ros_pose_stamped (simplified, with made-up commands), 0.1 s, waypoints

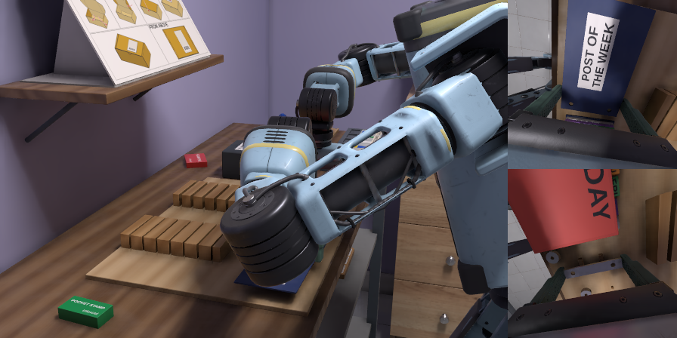R 345 -141 889, 1 0 -100, 100 0 1, 99. L 328 141 891, 0 0 -100, 100 -5 0, 104. Base. Camera 73 1080 1357, 31 -90 -31, -95 -32 0
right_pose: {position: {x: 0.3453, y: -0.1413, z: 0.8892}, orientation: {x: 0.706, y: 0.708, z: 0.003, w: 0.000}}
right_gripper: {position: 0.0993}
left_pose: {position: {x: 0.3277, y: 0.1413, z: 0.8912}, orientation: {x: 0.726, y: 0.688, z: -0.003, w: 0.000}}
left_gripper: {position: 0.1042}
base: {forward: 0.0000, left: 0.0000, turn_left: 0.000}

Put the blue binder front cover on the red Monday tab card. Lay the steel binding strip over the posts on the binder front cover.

right_pose: {position: {x: 0.3453, y: -0.1415, z: 0.9209}, orientation: {x: 0.706, y: 0.708, z: -0.001, w: -0.002}}
right_gripper: {position: 0.0890}
left_pose: {position: {x: 0.3272, y: 0.1418, z: 0.9224}, orientation: {x: 0.745, y: 0.667, z: -0.003, w: 0.000}}
left_gripper: {position: 0.0940}
base: {forward: -0.0004, left: -0.0004, turn_left: 0.000}
